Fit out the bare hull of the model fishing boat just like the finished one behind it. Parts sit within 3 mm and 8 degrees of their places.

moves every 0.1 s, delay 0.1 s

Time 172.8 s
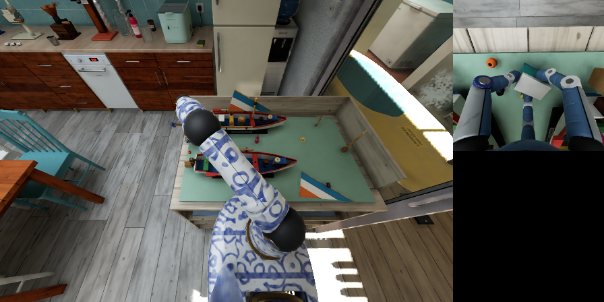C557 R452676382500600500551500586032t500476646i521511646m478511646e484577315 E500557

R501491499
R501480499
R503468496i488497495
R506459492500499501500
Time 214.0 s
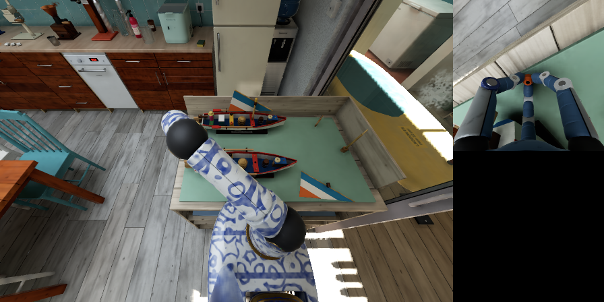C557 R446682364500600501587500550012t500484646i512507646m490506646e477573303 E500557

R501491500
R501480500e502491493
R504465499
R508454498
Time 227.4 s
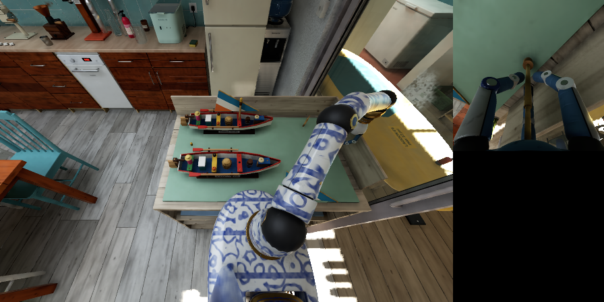C557 R648661370500600500598500518016t500484647i515508647m486508647e579583328 E500557

Rt500505500i495497500m505497500
Rt500505500i495497500m505497500
Rt500501499i498498498m503498498
Rt500504497i494496496m507496495
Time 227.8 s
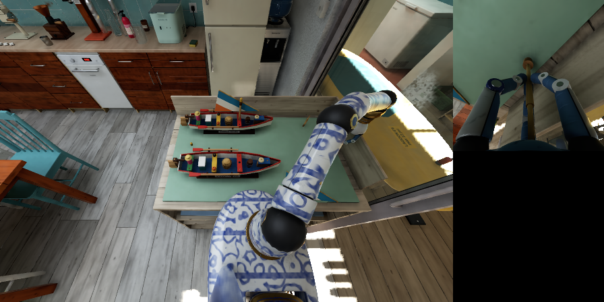C557 R648661370500600500598500518007t500489647i511506648m491506648e579583328 E500557

Rt500507495i490494493m511494492
Rt500509495i489494493m512494493
Rm511494494
hold
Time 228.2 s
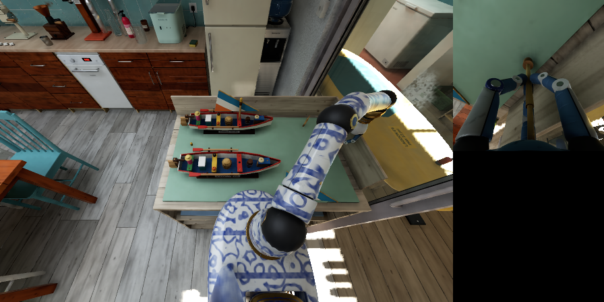C557 R648661370500600500598500518005t500489646i510506646m492505646e579583328 E500557

hold
R500490500
R499481499
R494474498501499500500
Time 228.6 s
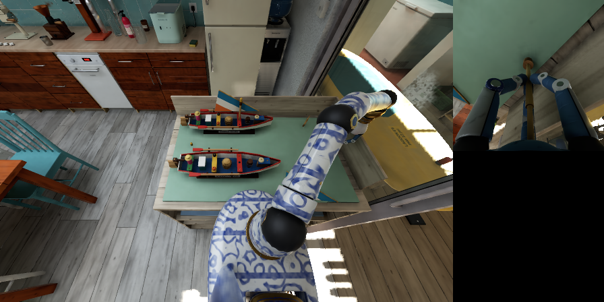C557 R648660370500600500598500518005t500490646i510506646m492505647e579583327 E500557

R486473497500498500500
R468477494500495500500
R451483490500492500500
R440486487500490500500
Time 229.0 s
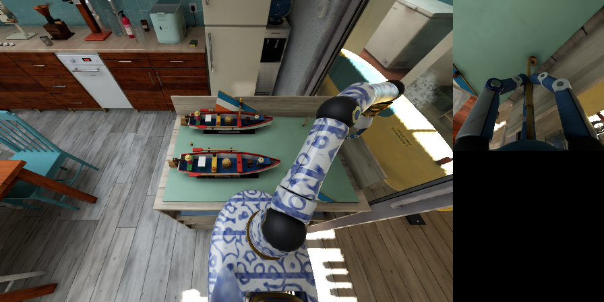C557 R641649368500600501598499521005t500490646i510506646m492505647e571573326 E500557

R436487485499488501500e449459484
R435488485499485501500e451463478
R434489485499484501500
R434489485499483500500
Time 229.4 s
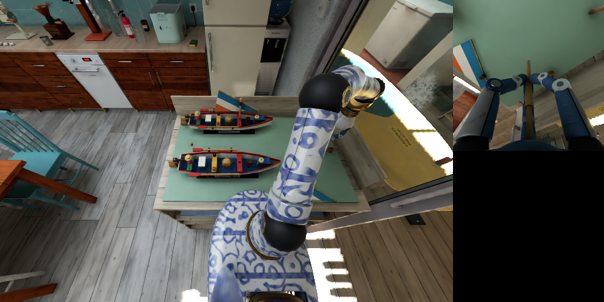C557 R615643362501600502592499538005t500490646i510506646m492505647e550554318 E500557

R435488485499482500500
R435488485499482501500
R435489486499482501500
R435489486499481501500
